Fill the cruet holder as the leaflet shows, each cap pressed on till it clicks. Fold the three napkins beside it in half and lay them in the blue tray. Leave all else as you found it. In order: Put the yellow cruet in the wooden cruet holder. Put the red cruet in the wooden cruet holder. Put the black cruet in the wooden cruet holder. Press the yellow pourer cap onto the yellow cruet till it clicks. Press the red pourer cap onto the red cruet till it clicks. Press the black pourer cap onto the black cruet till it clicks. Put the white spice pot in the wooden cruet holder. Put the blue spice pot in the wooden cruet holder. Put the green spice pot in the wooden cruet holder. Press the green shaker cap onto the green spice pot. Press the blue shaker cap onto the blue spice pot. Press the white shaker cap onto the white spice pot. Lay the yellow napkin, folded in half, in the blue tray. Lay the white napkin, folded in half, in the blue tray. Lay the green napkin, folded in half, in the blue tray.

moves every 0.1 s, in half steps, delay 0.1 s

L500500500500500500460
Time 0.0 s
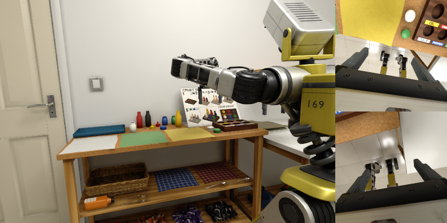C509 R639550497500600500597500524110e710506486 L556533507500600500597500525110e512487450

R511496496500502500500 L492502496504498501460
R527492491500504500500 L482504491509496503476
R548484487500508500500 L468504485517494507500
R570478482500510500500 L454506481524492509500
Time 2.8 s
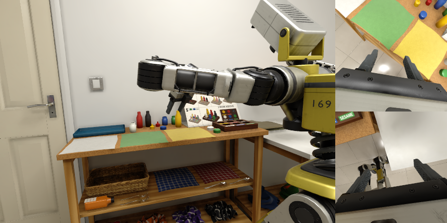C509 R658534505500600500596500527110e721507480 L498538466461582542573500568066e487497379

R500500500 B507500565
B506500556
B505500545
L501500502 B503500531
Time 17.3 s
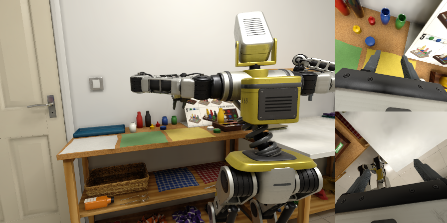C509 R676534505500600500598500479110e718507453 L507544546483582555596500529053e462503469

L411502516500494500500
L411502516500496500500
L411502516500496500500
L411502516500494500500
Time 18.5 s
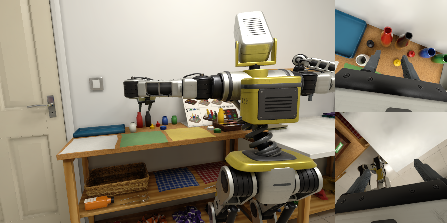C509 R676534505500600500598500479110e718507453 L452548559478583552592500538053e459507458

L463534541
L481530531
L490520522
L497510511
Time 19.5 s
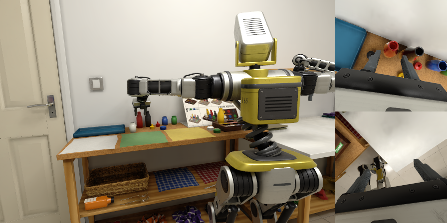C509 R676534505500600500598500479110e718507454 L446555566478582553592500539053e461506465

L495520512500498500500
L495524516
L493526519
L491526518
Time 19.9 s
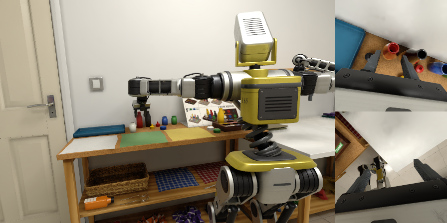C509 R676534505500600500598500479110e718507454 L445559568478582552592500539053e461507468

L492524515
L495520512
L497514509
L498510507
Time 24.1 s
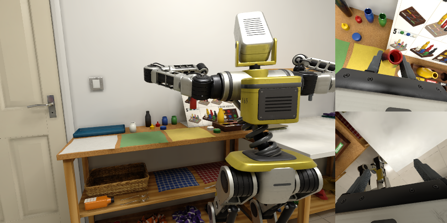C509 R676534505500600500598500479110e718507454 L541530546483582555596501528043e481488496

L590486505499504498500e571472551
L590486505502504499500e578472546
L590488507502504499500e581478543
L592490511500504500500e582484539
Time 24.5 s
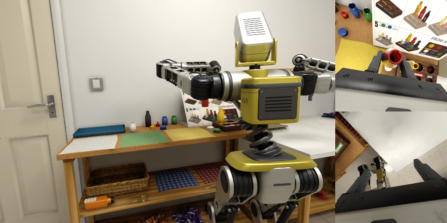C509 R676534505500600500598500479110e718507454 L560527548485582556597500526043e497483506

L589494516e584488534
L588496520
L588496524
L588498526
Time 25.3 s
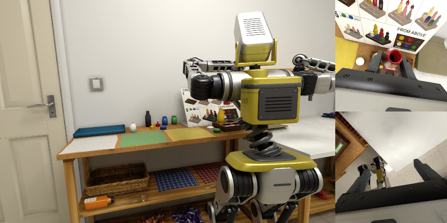C509 R676534505500600500598500479110e718507454 L596529557485582555597501525043e533483516

L526576509
L508586504
L500580500
L497568499
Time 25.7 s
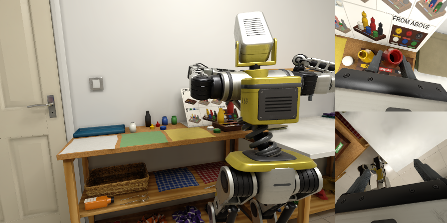C509 R676534505500600500598500479110e718507454 L600546559485582555597501525043e537491518

L499548498
L499532498
L500516500
hold
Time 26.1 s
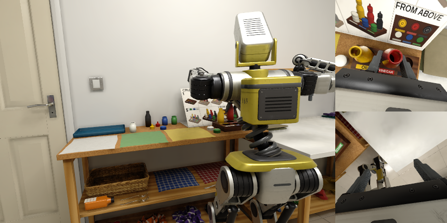C509 R676534505500600500598500479110e718507454 L600554559485582555597501525043e537495519

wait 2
L500500500
L500504500
L500508500
L500510500
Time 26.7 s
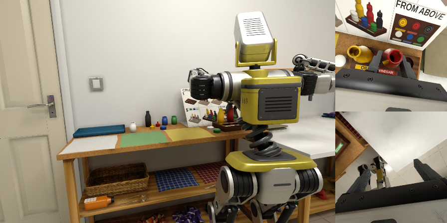C509 R676534505500600500598500479110e718507454 L600555559485582555597501525043e538495519

L500510500
L500510500
L500512500
L500512500
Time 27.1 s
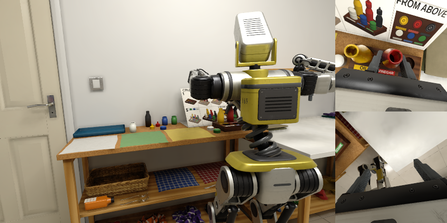C509 R676534505500600500598500479110e718507454 L600557559485582555597501525043e538497519

L500510500
L500514500
L500500500500500500500
hold
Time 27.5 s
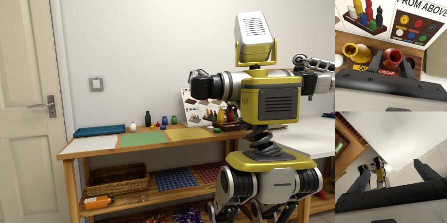C509 R676534505500600500598500479110e718507454 L600558559485581556597500525043e538497519

hold
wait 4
L500502500
L499504498
L499508498
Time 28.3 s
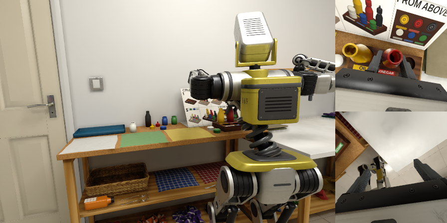C509 R676534505500600500598500479110e718507454 L600558559485582556597500525043e538497519

L499514498
L500518500
L500500500498500501500
hold
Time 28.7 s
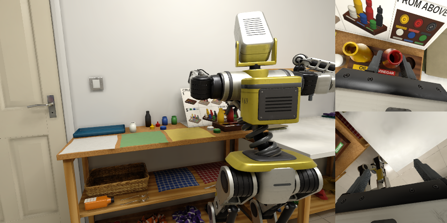C509 R676534505500600500598500479110e718507454 L600558558485581557597500525043e538497519

hold
hold
hold
hold
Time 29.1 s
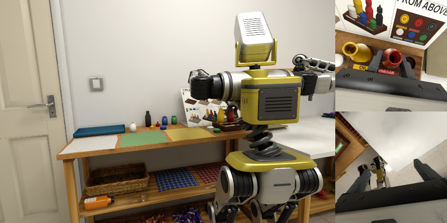C509 R676534505500600500598500479110e718507454 L600558558485582556597501525043e538497519

L498496501499502498500
L498494501
L499494498
L501494497
L500496500498500501500
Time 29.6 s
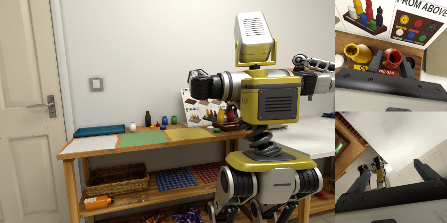C509 R676534505500600500598500479110e718507454 L599557558486582556597500524043e537497519

hold
hold
hold
L501500497
L501502496
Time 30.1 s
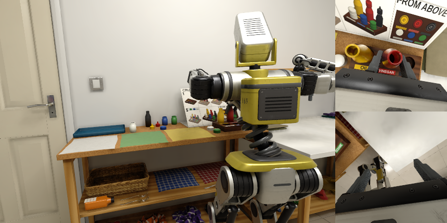C509 R676534505500600500598500479110e718507454 L599557558486582555597500524043e537497519

L501504496
L499508498
L500510500
L500512500
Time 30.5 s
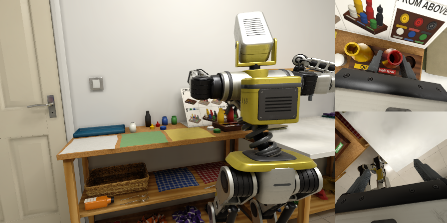C509 R676534505500600500598500479110e718507454 L599558558486582555597500524043e537497519

L500512500
L500510500
L500510500
L500510500
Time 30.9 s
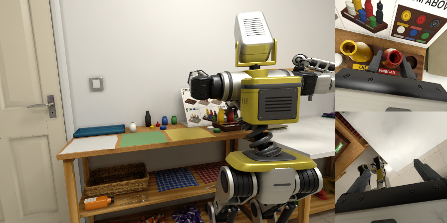C509 R676534505500600500598500479110e718507454 L599560558486582555597500524043e538499520

L500510500
L500506500
L500500500
hold
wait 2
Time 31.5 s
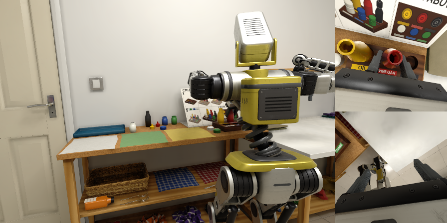C509 R676534505500600500598500479110e718507454 L600561558486582555597500524043e538499520

hold
hold
L500500500500500500512
hold
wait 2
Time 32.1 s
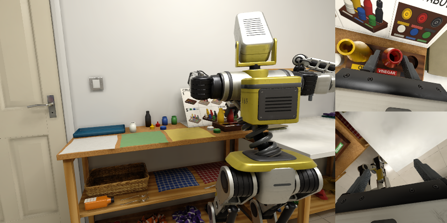C509 R676534505500600500598500479110e718507454 L600561558486582555597500524055e538499520

L503484489
L505466477
L509444463501500497500
L508434453
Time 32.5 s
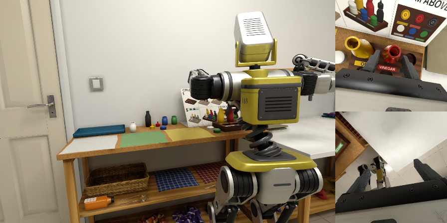C509 R676534505500600500598500479110e718507454 L601555553487582555597500524055e538495519

L489434453
L464444461
L436464476
L418482486
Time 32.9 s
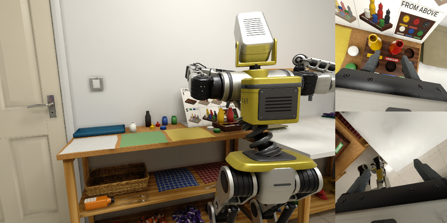C509 R676534505500600500598500479110e718507454 L594543545487582556597499524055e530488517

L409492491
L407490492
L407490490
L408492489
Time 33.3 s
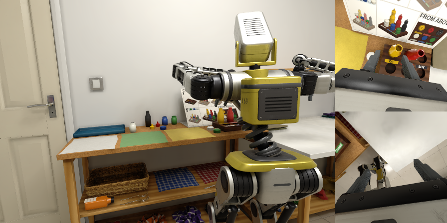C509 R676534505500600500598500479110e718507454 L574541543487582556597499524055e510486513

L409492491
L410490493
L408492496
L407496498
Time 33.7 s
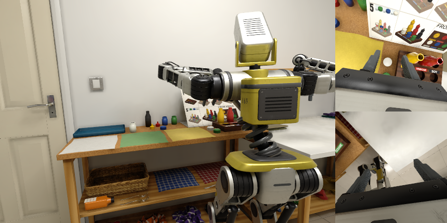C509 R676534505500600500598500479110e718507454 L557539541487582556597499524055e495487506

L407498505
L407500511501498502500
L409504517
L410508520500496500500
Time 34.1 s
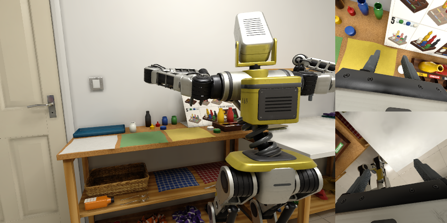C509 R676534505500600500598500479110e718507454 L535539543486582556597499525055e474493489

L409508525
L411510524500496500500
L412510526
L412510526e474516445
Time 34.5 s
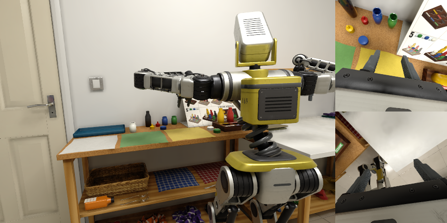C509 R676534505500600500598500479110e718507454 L518541547485582555596499527055e467497479

L409510525500496500500
L412508526
L412510526501496502500
L412508526
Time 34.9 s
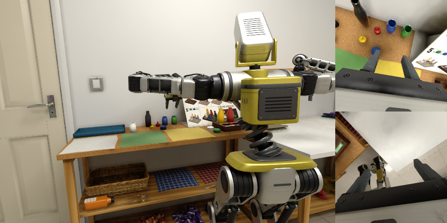C509 R676534505500600500598500479110e718507454 L499543553484582555596499529055e462501468

L411508524500498500500
L412510526500496500500
L412512528
L415516531500496500500
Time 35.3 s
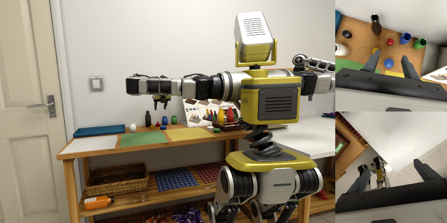C509 R676534505500600500598500479110e718507454 L477546559483582554595499531055e460504462

L422524538
L433534547
L450538547e510496532
L466538544
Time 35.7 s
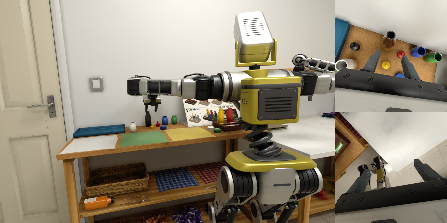C509 R676534505500600500598500479110e718508454 L462552568482582554595499532055e461505467

L482528535
L491522524
hold
L499502503
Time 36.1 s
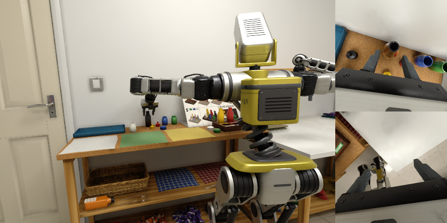C509 R676534505500600500598500479110e718508454 L459557573482582554595499532055e463505471

hold
hold
L499506504
L499512509
L498520513
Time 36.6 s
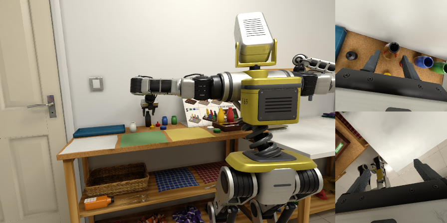C509 R676534505500600500598500479110e718508454 L459558574482582554595499532055e463505473

L495524516501498502500
L493528517
L495528518
L495524516
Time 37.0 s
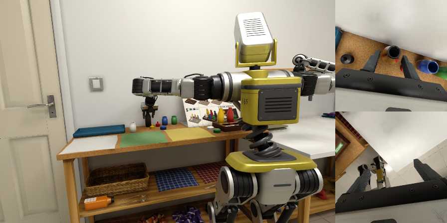C509 R676534505500600500598500479110e718508454 L458564578481582554594500533055e465507477

L496520514
L497514509
L497508505
L499504503
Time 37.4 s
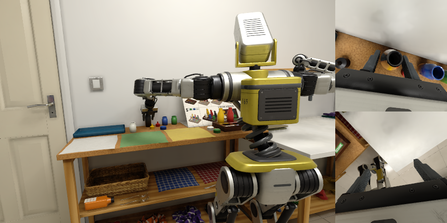C509 R676534505500600500598500479110e718508454 L457567580481582554594500533055e466508479

hold
hold
hold
L500500500500500500492
hold
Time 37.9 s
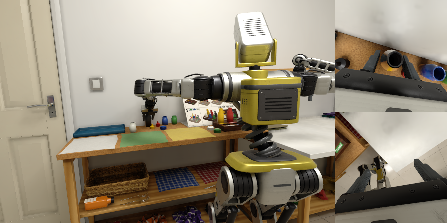C509 R676534505500600500598500479110e718508454 L457567580481582554594500533055e466508480

L500500500500500500492
hold
L500500500500500500492
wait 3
L499480498
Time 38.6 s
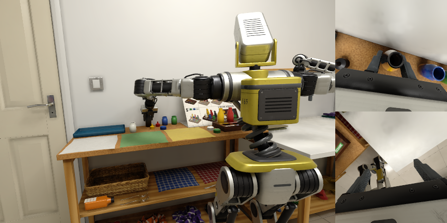C509 R676534505500600500598500479110e718508454 L457567580481582554594500533044e466508480

L501458497
L508432493
L518422484
L536434468
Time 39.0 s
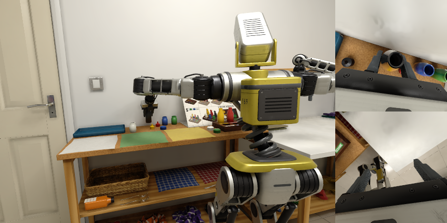C509 R676534505500600500598500479110e718508454 L459555578481582554594500533044e465504476

L555454455
L567466447500502500500
L570472444
L570474444
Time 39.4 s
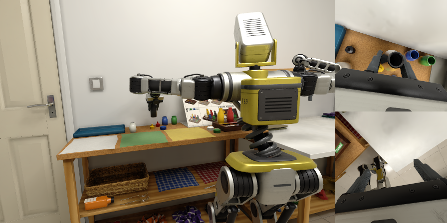C509 R676534505500600500598500479110e718508454 L472546568481582555595500532044e462503468

L571474446497502499500e492492475
L573474445e495492483
L573474445500502500500e498492488
L574476449500502500500
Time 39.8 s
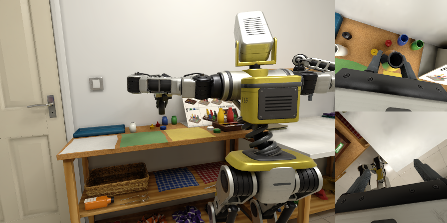C509 R676534505500600500598500479110e718507454 L487541556482582555595500531044e461502464

L578476454
L582478461497502499500
L586480468
L589482478500504500500
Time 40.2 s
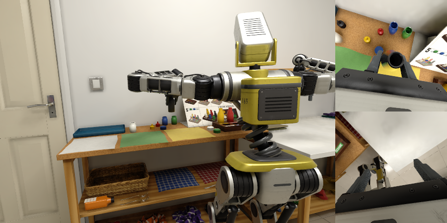C509 R676534505500600500598500479110e718507454 L502536548482582554595500530044e461500466

L592484485e529466558
L592486492e535462564
L592488500499502498500e545462569
L592488504
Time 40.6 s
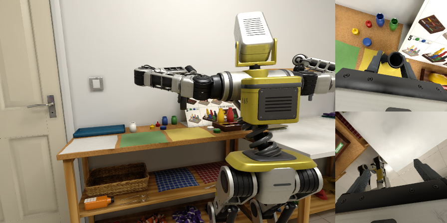C509 R676534505500600500598500479110e718507454 L524533546484582555596500528044e470492482

L592488506500504500500
L592488504
L592488504
L592490504500502500500
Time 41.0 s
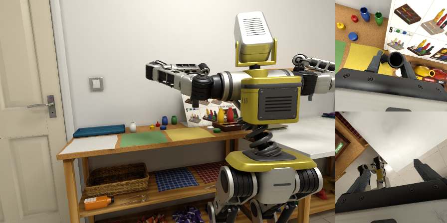C509 R676534505500600500598500479110e718507454 L544530547484582555596501527044e483485497

L594490506e577472551
L593490508500504500500e581474543
L592490511
L590494513
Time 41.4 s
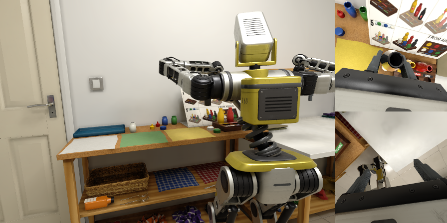C509 R676534505500600500598500479110e718507454 L561529548485582555597501525044e496481505

L590498519
L591500523
L590500524
L588502524
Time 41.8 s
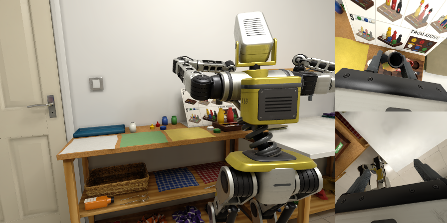C509 R676534505500600500598500479110e718507454 L581528553485582555597501525044e515479512

L588502526
L588502526
L588500526
L588502526
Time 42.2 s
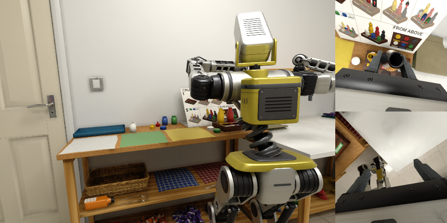C509 R676534505500600500598500479110e718507454 L602529559485582555597501525044e540482515

L586510525
L565536519
L540564513
L517584507
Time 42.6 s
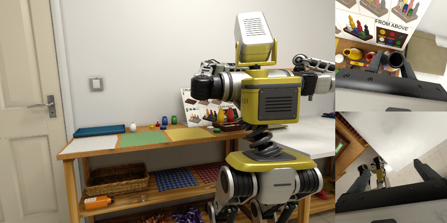C509 R676534505500600500598500479110e718507454 L616534563485582555597501525044e553485514

L505588503
L500580500
L497568499
L499548498
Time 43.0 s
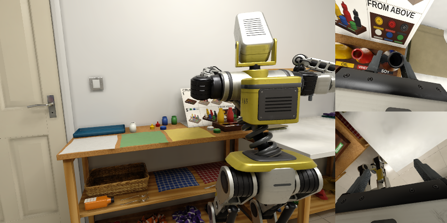C509 R676534505500600500598500479110e718507454 L617552564485582555597501525044e556494515

L500532500
L500516500
hold
hold
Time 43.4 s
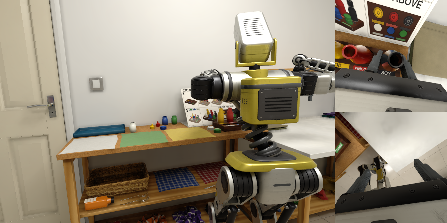C509 R676534505500600500598500479110e718507454 L617558564485582555597501525044e557498516

hold
L500500500
L500502500
L500506500
L500508500
L500510500
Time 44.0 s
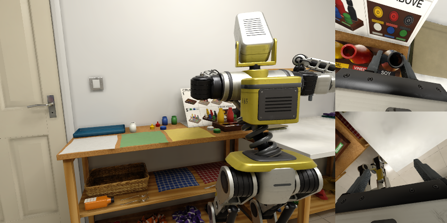C509 R676534505500600500598500479110e718507454 L617559564485582555597501525044e557499516

L500512500
L500512500
L500510500
L500510500
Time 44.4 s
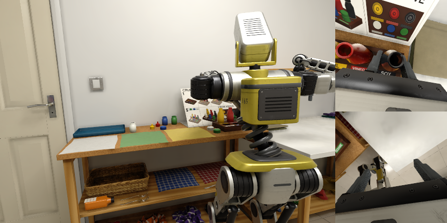C509 R676534505500600500598500479110e718507454 L617562564485582555597501525044e557500516

L500510500
L500510500
L500510500
L500508500
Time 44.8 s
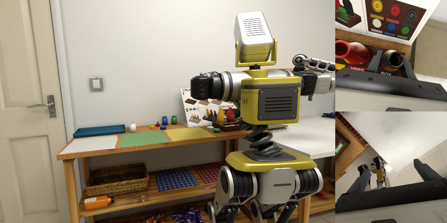C509 R676534505500600500598500479110e718507454 L617564564485582555597501525044e557501516

hold
L500506500
hold
hold
L500500500500500500500
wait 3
L500500500500500500511
